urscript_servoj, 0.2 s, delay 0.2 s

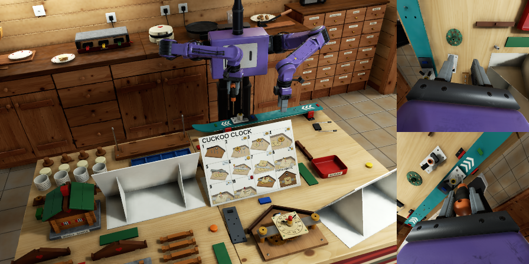R joints 118 38 77 121 80 101 72, 364 -80 235, 1 -2 -100, -39 -92 1, 33. L joints 117 31 62 90 -37 -95 -12, 526 139 210, -1 0 -100, 100 0 -1, 42. Torso joints 741. Base. Camera 1932 -328 1078, -82 2 -57, 7 100 -6
servoj([2.0620, 0.6565, 1.3506, 2.1200, 1.3945, 1.7697, 1.2528]) # right
rq_move(166) # right
servoj([2.0507, 0.5495, 1.0881, 1.5634, -0.6428, -1.6593, -0.2040]) # left
rq_move(140) # left
set_torso([0.741])
set_base([0.000, 0.000, 0.0000])

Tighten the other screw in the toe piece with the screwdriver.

servoj([2.1042, 0.6776, 1.3123, 2.1410, 1.4308, 1.7050, 0.1400]) # right
rq_move(254) # right
set_base([0.000, 0.000, 0.0003])
